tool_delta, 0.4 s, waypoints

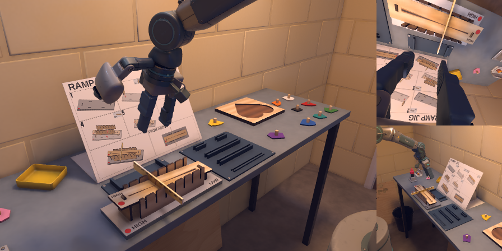R -105 310 668, -30 94 16, -72 -11 -68, 54. Camera 505, 1 42 91, 100 -1 0

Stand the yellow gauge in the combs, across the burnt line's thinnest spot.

done
